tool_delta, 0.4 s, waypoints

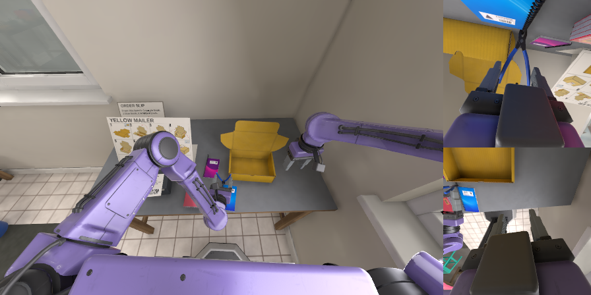R 283 499 305, -1 100 0, 99 0 13, 50. L 7 668 328, 15 34 93, -99 -1 16, 66. Base. Camera 753, 0 78 62, 100 0 0

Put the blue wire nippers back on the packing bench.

R500501500 L485500494500500500499 B500500500
